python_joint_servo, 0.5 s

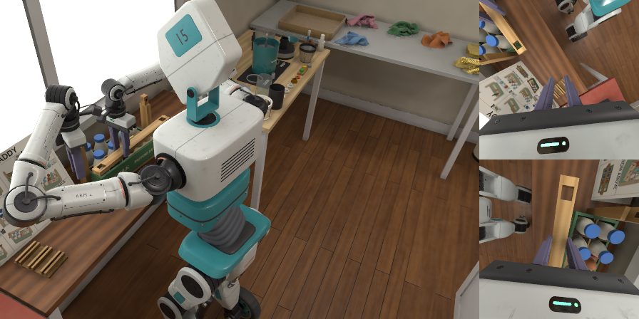R joints 105 6 -97 87 -75 85 -18, 425 40 187, 0 1 -100, 99 13 0, 35. L joints 118 68 -80 123 -60 113 -44, 310 290 323, 0 0 -100, -96 28 0, 26. Torso joints 364. Base. Camera -592 800 1184, 42 -64 -64, -81 -59 6
right.servo_j([1.825, 0.102, -1.693, 1.514, -1.308, 1.484, -0.320])
right.gripper.move(0.035)
left.servo_j([2.062, 1.191, -1.401, 2.145, -1.048, 1.974, -0.771])
left.gripper.move(0.026)
torso.move(0.364)
base.move(0.000, 0.000, 0.000)

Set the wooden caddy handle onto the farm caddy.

right.servo_j([1.923, -0.007, -1.620, 1.073, -1.238, 1.690, -0.580])
right.gripper.move(0.000)
left.servo_j([2.062, 1.191, -1.401, 2.144, -1.048, 1.974, -0.772])
